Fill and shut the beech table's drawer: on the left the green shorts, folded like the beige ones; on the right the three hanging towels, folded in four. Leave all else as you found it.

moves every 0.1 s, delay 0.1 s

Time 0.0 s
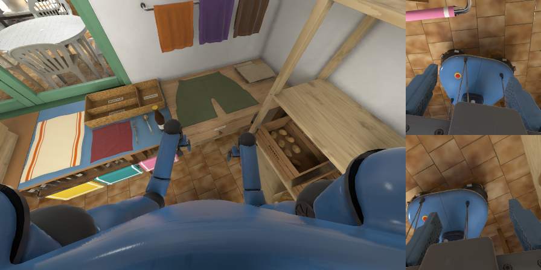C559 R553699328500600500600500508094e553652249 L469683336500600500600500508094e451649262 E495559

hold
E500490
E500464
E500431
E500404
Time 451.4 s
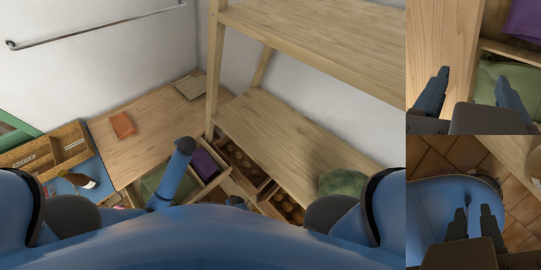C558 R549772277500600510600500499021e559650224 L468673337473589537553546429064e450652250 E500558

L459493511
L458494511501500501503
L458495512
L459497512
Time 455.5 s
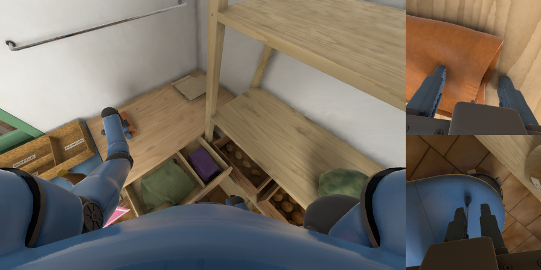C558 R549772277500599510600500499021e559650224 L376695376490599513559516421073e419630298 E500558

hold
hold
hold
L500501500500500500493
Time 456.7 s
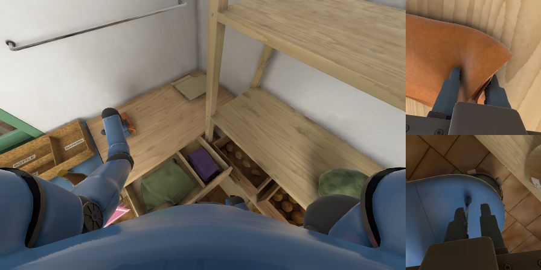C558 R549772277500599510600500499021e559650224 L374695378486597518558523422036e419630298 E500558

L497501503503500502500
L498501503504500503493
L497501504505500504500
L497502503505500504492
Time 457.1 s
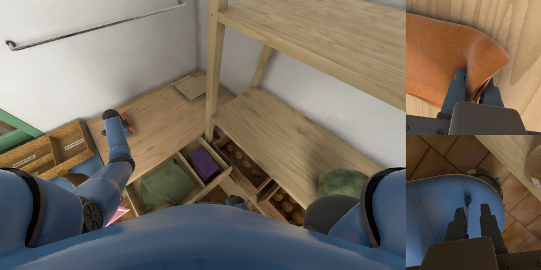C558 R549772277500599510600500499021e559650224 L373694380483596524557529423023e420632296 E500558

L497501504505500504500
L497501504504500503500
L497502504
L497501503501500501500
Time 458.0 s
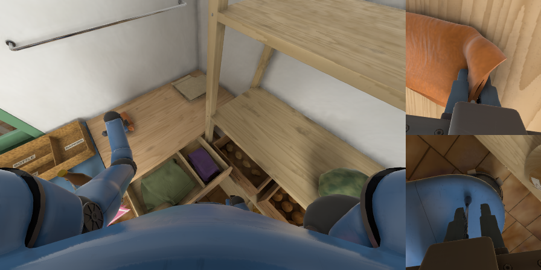C558 R549772277500599510600500499021e559650224 L372694382478593530556537426017e422634294 E500558

L500502500500501500494
L500502500500501500494
L500502500500500500494
hold
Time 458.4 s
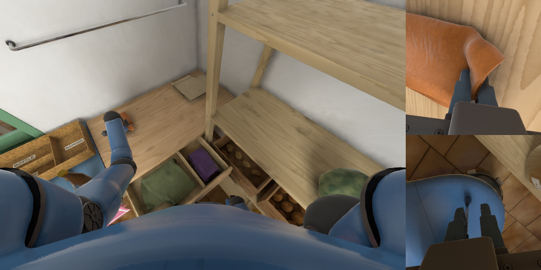C558 R549772277500599510600500499021e559650224 L372694382478593530556537426012e422634294 E500558

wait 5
L500497500501500501500
L500490501503500502500
L500482502505500504500
L499474502507500505500
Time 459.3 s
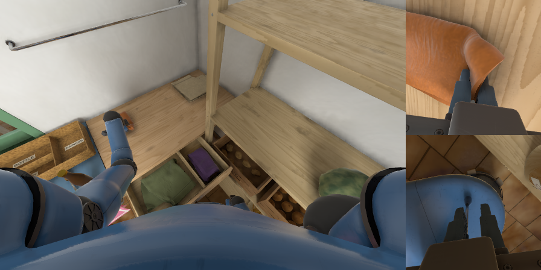C558 R550772277500600510600500499021e559650224 L372692382477592531555539426011e422635292 E500558

L500468502508500506500
L500464502508500506500
L501464502508500506500
L502464502508500506500
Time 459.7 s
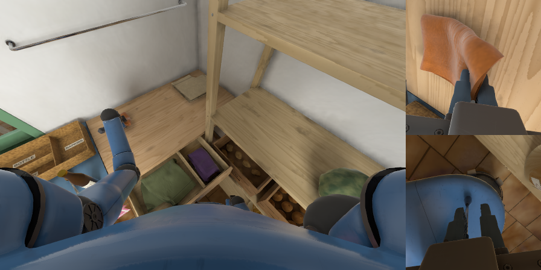C558 R549772277500600510600500499021e559650224 L372679383470586541552551431011e425638288 E500558

L505465501507500506500
L508464500507500506500
L514466498507500505500
L520468497506500504500
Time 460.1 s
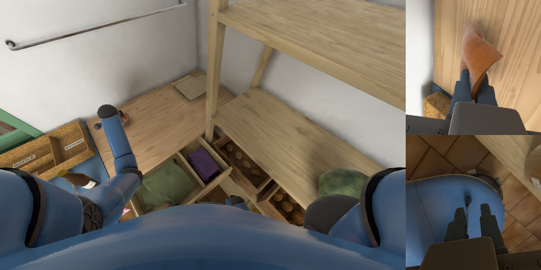C558 R550772277500600510600500499021e559650224 L374663383463579549547562437011e428641285 E500558

L522475496505500504500
L524484496505500504500
L526490495504500503500
L528494494503500502500
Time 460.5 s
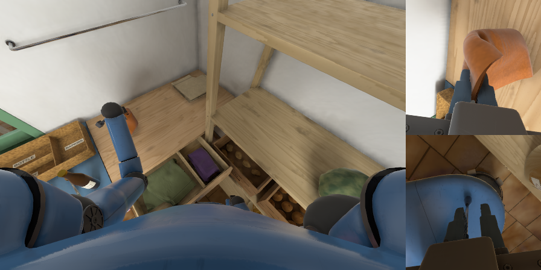C558 R549772277500600510600500499021e559650224 L382653381459573554544568441011e433644281 E500558

L530496493
L532496492502500502500
L534496492
L535496492502501501500
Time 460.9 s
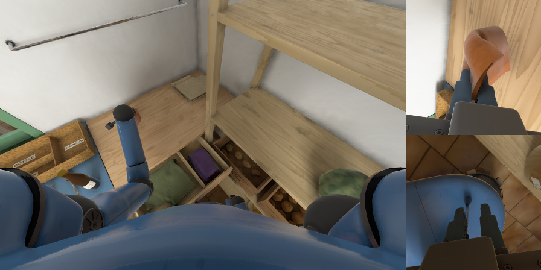C558 R550772277500600510600500499021e559650224 L395650378458571557543571444011e439646276 E500558

L535497492502501501500
L536498490502500502500
L536498490502500502500
L535498491502500502500
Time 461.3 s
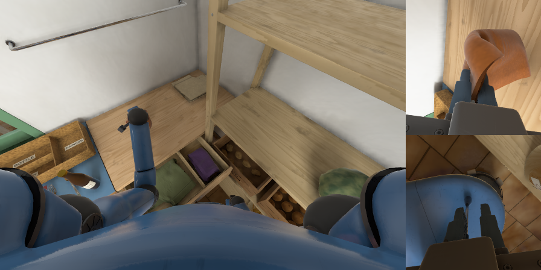C558 R550772277500600510600500499021e559650224 L413649374456568558541573445011e445648270 E500558

L534499491502500501500
L534499490502500501500
L533499490
L532500490501500501500
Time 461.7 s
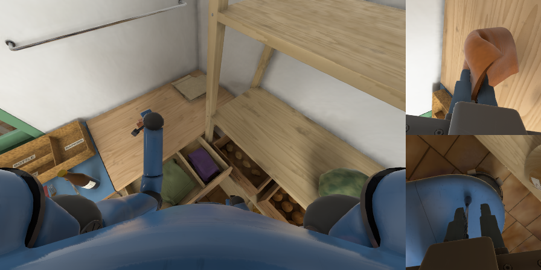C558 R549772277500600510600500499021e559650224 L428648369455566560540575447011e449650265 E500558

L533500490
L533500489
L533500489
L533501489501500501500
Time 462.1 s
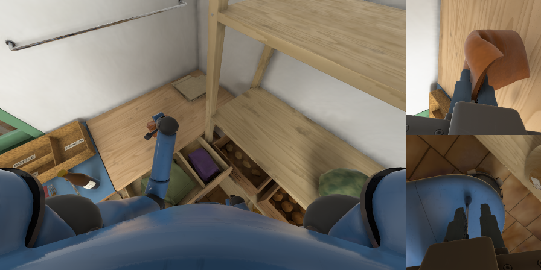C558 R550772277500600510600500499021e559650224 L441648365455566560539575447011e452650263 E500558

L532502488
L532502488
L532501488
L532501489
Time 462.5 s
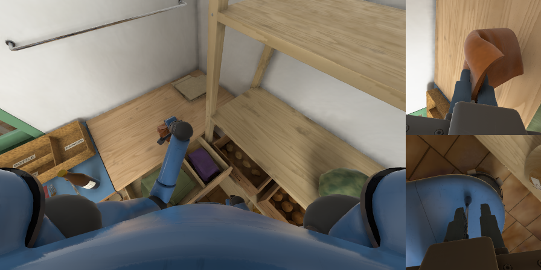C558 R549772277500600510600500499021e559650224 L457649359454565560539576448011e454650261 E500558

L532501488
L531502487501501500500
L533504487501502500500
L535506486499504500500
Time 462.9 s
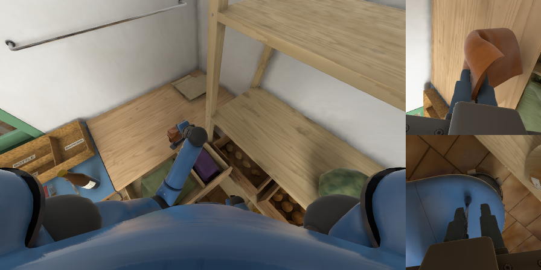C558 R549772277500600510600500499021e559650224 L471650353455565561539576448011e458650260 E500558

L535508485498505499500
L533511485498505499500
L527513487499506499500
L521516490498507499500
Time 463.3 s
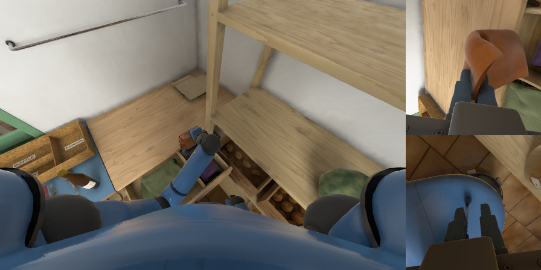C558 R549772277500600510600500499021e559650224 L487654347459567562537574444011e461650259 E500558

L514519493497507498500
L508521495497508498500
L504519497497507499500
L502514498498505500500
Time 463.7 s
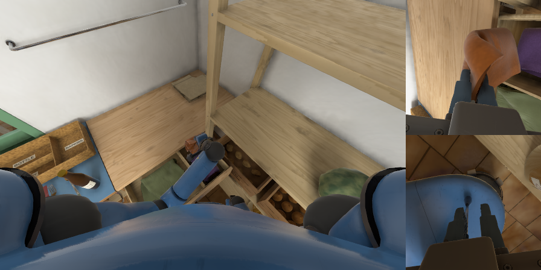C558 R549772277500600510600500499021e559650224 L494662343468570563533571438011e458651256 E500558

L501507499499503500500
hold
L500499500499501500500
L500500500499501501500
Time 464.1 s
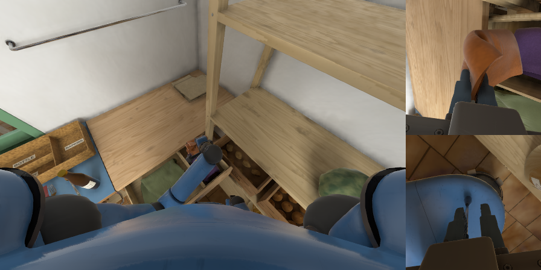C558 R549772277500600510600500499021e559650224 L494666343471572563531570435011e456651254 E500558

hold
hold
L498501502
L496505504
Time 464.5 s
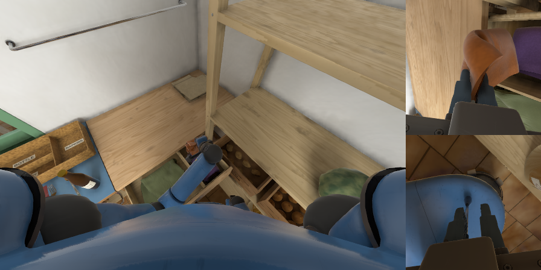C558 R549772277500600510600500499021e559650224 L494666343471572563530569435011e457651254 E500558

L493509506499501500500
L492512507
L494515506498501500500
L496518503
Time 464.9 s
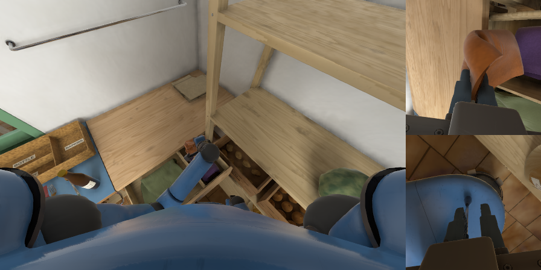C558 R549772277500600510600500499021e559650224 L492670346471573563530569434011e455651254 E500558

L500521499498500500500
L502522496497500499500
L504521495496500498500
L505520494496500498500
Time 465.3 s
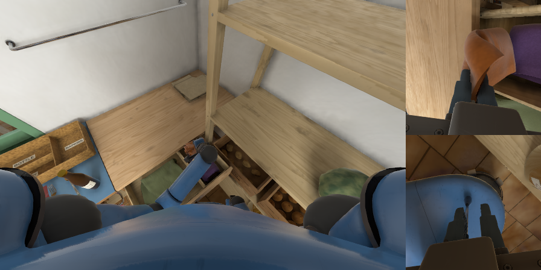C558 R549772277500600510600500499021e559650224 L491678346471574561531567433011e454651253 E500558

L508519491495499498500
L510518488494498497500
L511517487494497497500
L511516488493497497500
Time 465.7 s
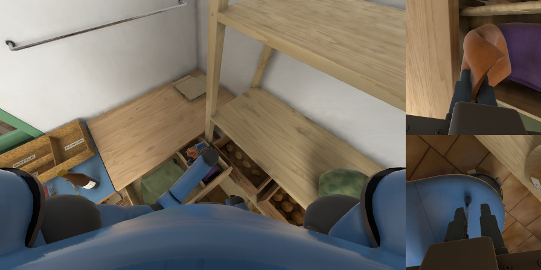C558 R550772277500600510600500499021e559650224 L494687342473579555535561429011e455651253 E500558

L510516489493498496500
L509515489493498496500
L508515489493497496500
L508513490493497496500
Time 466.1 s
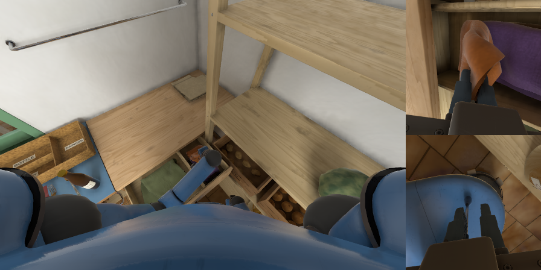C558 R549772277500600510600500499021e559650224 L498695337475585546540552425011e456651254 E500558

L508513490493497496500
L509513490493497496500
L508513490493497496500
L508512491493498496500
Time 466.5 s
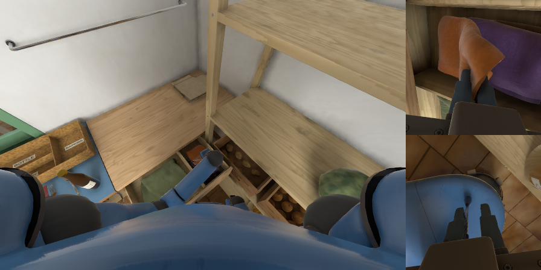C558 R549772277500600510600500499021e559650224 L502700333477590538545544423011e458651256 E500558

L507511491494497495500
L507511491494497495500
L507512491493497495500
L508511491493497495500
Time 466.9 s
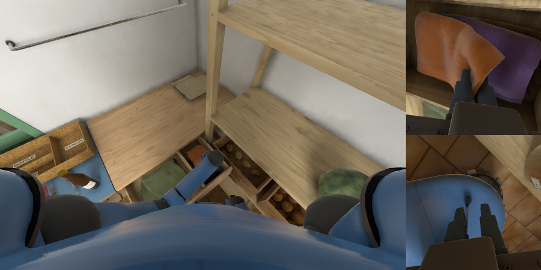C558 R549772277500600510600500499021e559650224 L505705329481594529551534421011e459651257 E500558

L507510491494498496500
L506510491494498496500
L506510492493498495500
L506509493493498495500
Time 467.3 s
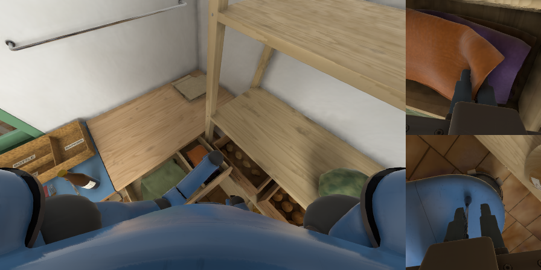C558 R549772277500600510600500499021e559650224 L508711325487597518556523420011e459650258 E500558

L505508493494498495500
L504507494495499495500
L503505495496499496500
L502504497497499498516
